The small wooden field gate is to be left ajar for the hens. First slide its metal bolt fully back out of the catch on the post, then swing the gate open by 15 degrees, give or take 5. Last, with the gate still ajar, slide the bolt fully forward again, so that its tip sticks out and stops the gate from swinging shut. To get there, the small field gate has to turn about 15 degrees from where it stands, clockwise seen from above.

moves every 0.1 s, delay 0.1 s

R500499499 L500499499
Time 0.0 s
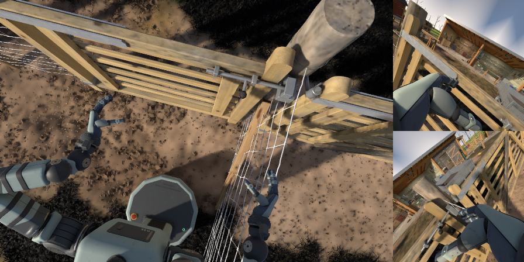C584 R546690234466513593589536528081t513490603i518589604m503590605r489590602e489640175 L428700290584517551553491416081t513510603i518411604m503411605r489410602e341675227

R499497510500497500500t500503501i500497501m500496500r500496500
R497493527500492500500t500507501i500493501m500493500r500493500
R496491541500489500500t500510501i500490501m500490500r500490500
R495489549500488500500t500506500i500490500m500489500r500490500
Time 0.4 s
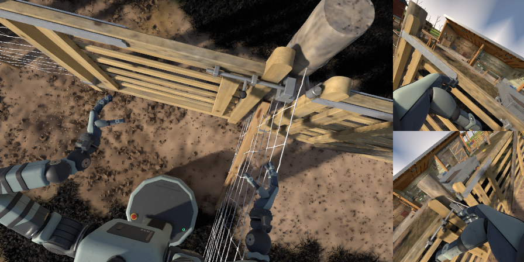C584 R544688244457513589586536537074t513496605i518582606m503583605r490583602e492642180 L428700290584517551553491416081t513510603i518411604m503411605r489410602e341675227

R495489547500489500500t500504500i500496500m500495500r500495500
R496490538501489500500t500505500i500497500m500496500r500496500e513508519
R497493523501492500500t500512501i500495501m500497500 L500499497
R499497507t500502500i500499500m500498500
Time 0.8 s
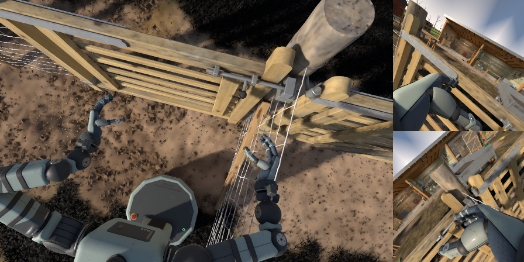C584 R542684262443513581579536550061t513503605i518576606m503576605r490577602e497645187 L428700290584517551553491416081t513510603i518411604m503411605r489410602e341675227

Rt500505500i500498500m500498500
Rt500497499i500501499m500501500
hold
Rt500497500m500501500
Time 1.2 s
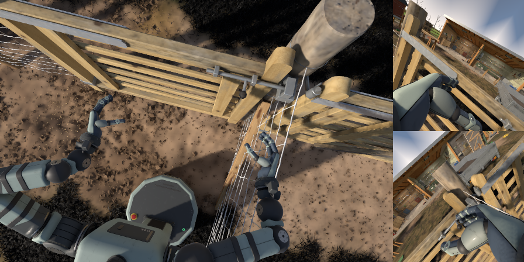C584 R542684261443513581579536550058t513505604i518575605m503576605r490576602e497645187 L428700290584517551553491416081t513510603i518411604m503411605r489410602e341674227

Ri500501500
hold
L500499498
hold
hold
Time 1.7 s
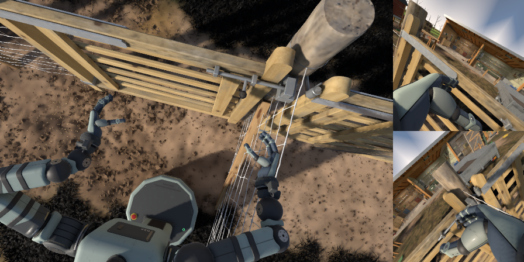C584 R542684262443513581579536550060t513503605i518576605m503576605r490576602e497645187 L428700290584517551553491416081t513510603i518411604m503411605r489410602e341674227

hold
hold
R501501500499500499500
R502505503498500498500
R503510507497500498500e503502503
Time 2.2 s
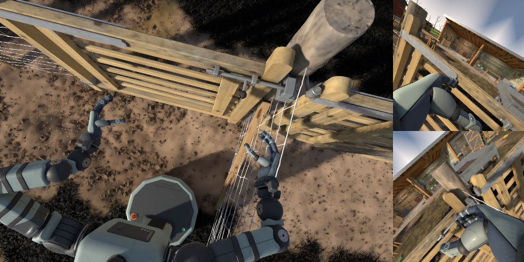C584 R543685262443515581580535549060t513503605i518576605m503576605r490576602e497645188 L428700290584517551553491416081t513510603i518411604m503411605r489410602e341675227

R503515512496501496500e504502503
R505519516494501494500e504503506
R506522520492501493500e505504509
R506525523492501492500e506506510
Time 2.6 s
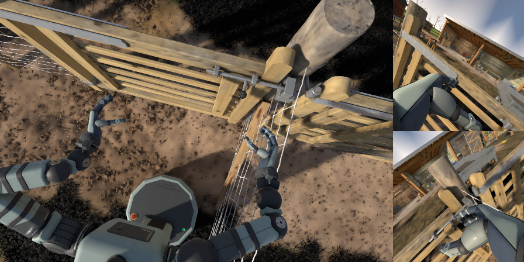C584 R545694270446527579583533545060t513503605i518576605m503576605r490576602e499646190 L428700290584517551553491416081t513510603i518411604m503411605r489410602e341674227

R506527526492502491500e506507511
R505527528492502490500e506507511
R504526530492503489500e506508512
R503523531493504488500e506509513
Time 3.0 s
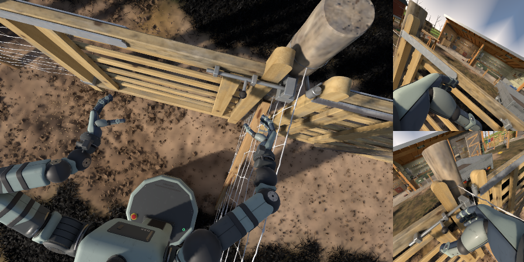C584 R547707282453544576588525540060t513503605i518576605m503576605r490576602e502649194 L428700290584517551553491416081t513510603i518411604m503411605r489410602e341675227

R501521532494504488500e507509513
R500518531495505489500e507510513
R499514530495506490500e507511514
R497510528496507491500e506511513
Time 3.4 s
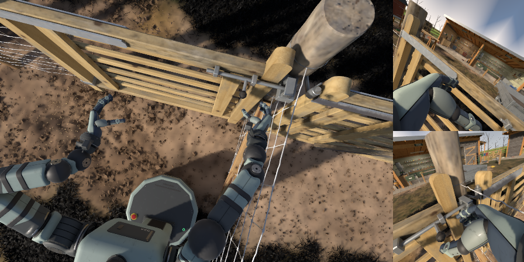C584 R547716297466558574594513532060t513503605i518576605m503576605r490576602e505653200 L428700290584517551553491416081t513510603i518411604m503411605r489410602e341674227

R496506524498508492500e506511512
R496503519498510493500e506511512
R496500515498511495500e506511511
R496498511498511496500e506511511
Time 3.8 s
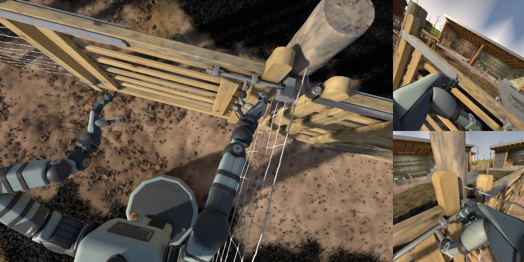C584 R545718307483563576598504519060t513503605i518576605m503576605r490576602e507657204 L428700290584517551553491416081t513510603i518411604m503411605r489410602e341674227

R496498506498511498500e505511510
R497497501498512499500e504510509
R498497497498512500500e504510508
R498498494498511502500e504509507
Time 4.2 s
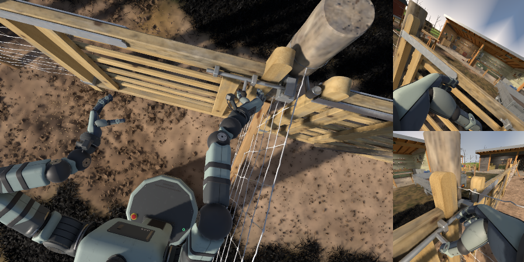C584 R544717308497566575600503502060t513503605i518576605m503576605r490576602e510661207 L428700290584517551553491416081t513510603i518411604m503411605r489410602e341674227

R499498492498510502500e503508506
R499499491498509502500e503507506
R499499492498507502500e502507505
R499499493498506502500e501506505
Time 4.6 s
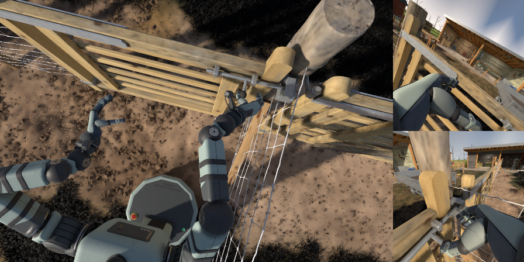C584 R544716305504568573599506489060t513503605i518576605m503576605r490576602e511663209 L428700290584517551553491416081t513510603i518411604m503411605r489410602e341674227

R499500494498504502500e501505504
R500500496499502501500
R500500497
hold
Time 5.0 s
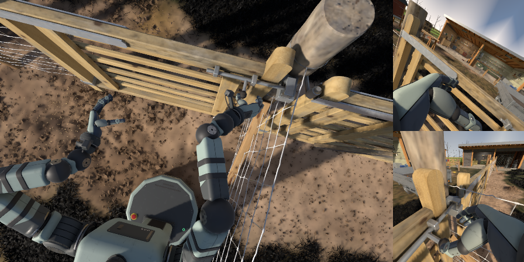C584 R543716304506570571599507485060t513503605i518576605m503576605r490576602e512664209 L428700290584517551553491416081t513510603i518411604m503411605r489410602e341674227

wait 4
R500499498
hold
hold
R502514507t500501500i500498500m500499500r500499500
R503529516t500504500i500495500m500495500r500495500
R503536523i500495500
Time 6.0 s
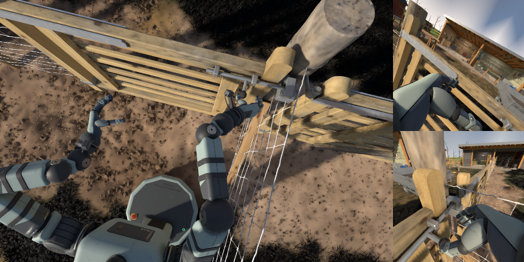C584 R543721306506570571599507485059t513503605i518575605m503576605r490576602e511669214 L428700289584517551553491416081t513510603i518411604m503411605r489410602e341674227

R503534524t500504500i500495500m500495500r500495500
R502525518t500504500i500495500m500495500r500495500
R501514511t500504500i500495500m500495500r500495500
R500505504t500504500i500495500m500495500r500495500
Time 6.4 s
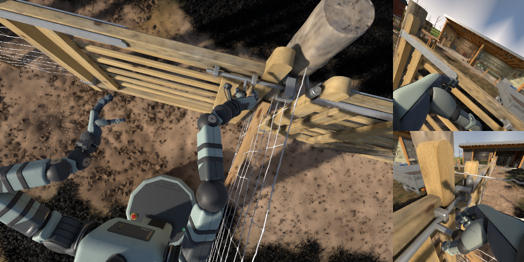C584 R544734316506570571599507485048t513508605i518568605m503569605r490569602e508680222 L428701290584517551553491416081t513510603i518411604m503411605r489410602e341674227

Rt500504500i500495500m500495500r500495500
Rt500504500i500495500m500495500r500495500
Rt500504500i500495500m500495500r500495500
Rt500504500i500495500m500495500r500495500
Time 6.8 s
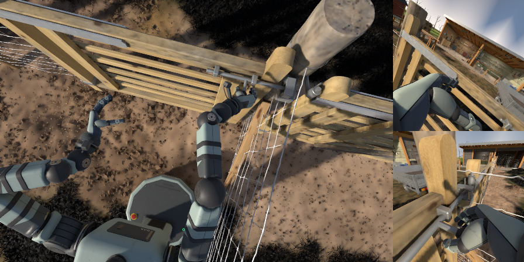C584 R544735317506570571599507485038t513512605i518562605m504563605r490563602e508681222 L428700290584517551553491416081t513510603i518411604m503411605r489410602e341674227

Rt500504500i500495500m500495500r500495500
Rt500505500i500495500m500495500r500495500
Rt500505500i500495500m500495500r500495500
Rt500505500i500495500m500495500r500495500
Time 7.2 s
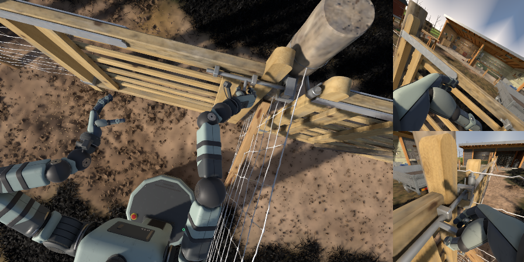C584 R544735317506570571599507485027t513517605i518557605m504557605r490557602e508681222 L428700290584517551553491416081t513510603i518411604m503411605r489410602e341674227

Rt500505500i500495500m500495500r500495500
Rt500505500i500495500m500495500r500495500
Rt500506500i500495500m500495500r500495500
Rt500505500i500495500m500495500r500495500
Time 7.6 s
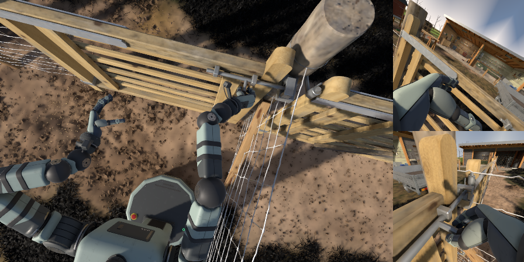C584 R544735317506570571599507485016t513523605i518551605m504551605r490551602e508681222 L428700290584517551553491416081t513510603i518411604m503411605r489410602e341674227

Rt500501500i500495500m500495500r500495500
Ri500497500m500495500r500495500
Ri500500499m500494500r500494500
R499500499t500512497i500494498m500498499r500495500
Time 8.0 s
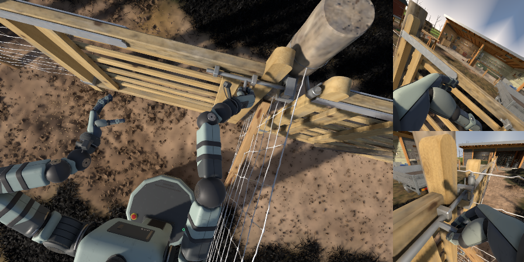C584 R544735317506570571599507485011t513523605i518548606m504545606r490546602e508681222 L428700290584517551553491416081t513510603i518411604m503411605r489410602e341674227

R489500501t502527490i499486494m500496496
R477499504t504537481i498478489m500493494
R463499508t504533482i498472486m501491494r501492496
R452496510t503527484i498467483r502491495
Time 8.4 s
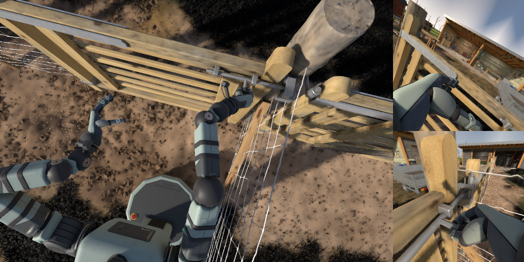C584 R540736318507570571598507484000t513536602i518553607m503542603r489543603e503683224 L429700290584518551553491416081t513510603i518411604m503411605r489410602e341674227

R451491510t504520488m501493497
R456489508t503518489r501497499
R467489505t504521487i499474488r499500500
R479489502t504522486
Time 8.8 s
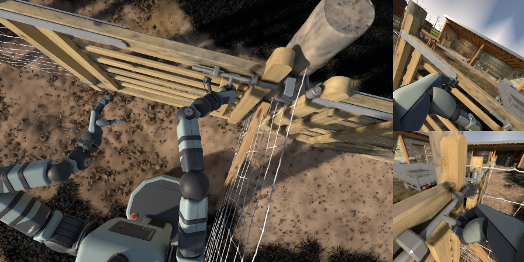C584 R524737322506571570598508484000t513540600i517549606m505540602r491537600e492687227 L428700290584517551553491416081t513510603i518411604m503411605r489410602e340674227

L500499497
R493489498r501498500
hold
hold
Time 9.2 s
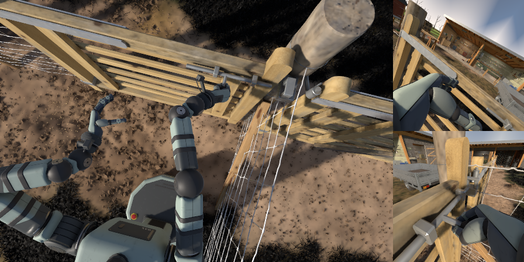C584 R521737322506571571598508484000t513541600i517550606m504540602r490538601e491688227 L429700290584518551553491416081t513510603i518411604m503411605r489410602e341674227

R492489492502500499500
R490490484502501499500
R486490472501503499500
R483490462501504499500
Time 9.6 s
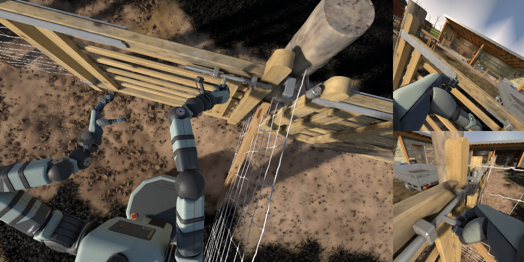C584 R520737319507570571598508483000t514541600i517550606m504540602r490538601e493681225 L429701291584518551553491416081t513510603i518411604m503411605r489410602e341674227

R479490453501505499500
R476490450501505499500e497472483 L497498496
R474491449501505499500e485471481
R473491450501506500500e478472480
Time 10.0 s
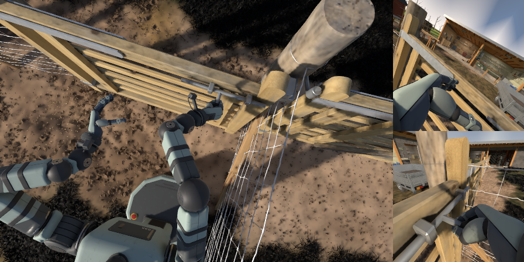C584 R513737300512570571597508476000t514541600i517550606m504540602r490538601e493668217 L429700290584517551553491416081t513510603i518411604m503411605r489410602e341674227

R472491451500506500500e474476480
R472492452500506499500e477480482
R472492455500506499500e476483482
R473492459500505499500e475486482
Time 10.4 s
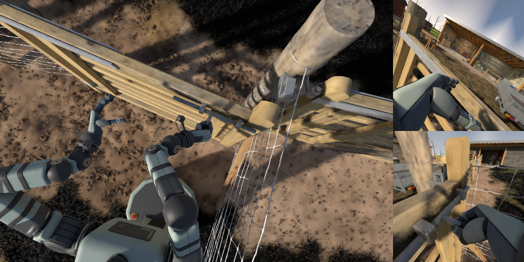C584 R503737278518570569594507467000t513541600i517550606m504540602r490538601e483659209 L429700290584518551553491416081t513510603i518411604m503411605r489410602e341674227

R476492466501504499500e480490485
R480492474501504499500 L498499498
R486492483
R490492489500501500500
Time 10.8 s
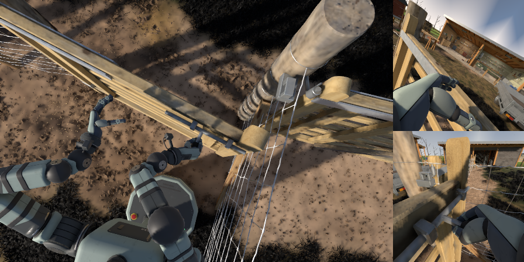C584 R495737264523570568592507461000t513541600i517550606m504540602r490538601e477656204 L428700289584517551553491416081t513510603i518411604m503411605r489410602e341674227

R494492495
R496492498501501499500
hold
hold
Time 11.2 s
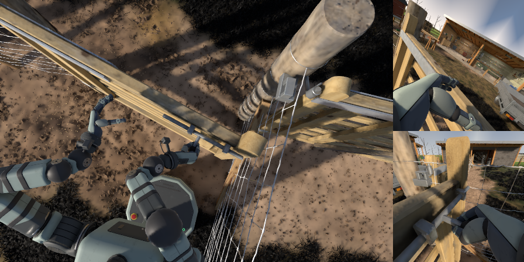C584 R494737262524570567591507460000t513541600i517550606m504540602r490538601e477656204 L428700290584518551553491416081t513510603i518411604m503411605r489410602e341674227

R509493493
R522493486
R539493477t504524485i499477489m500497498
R549493471e525484481
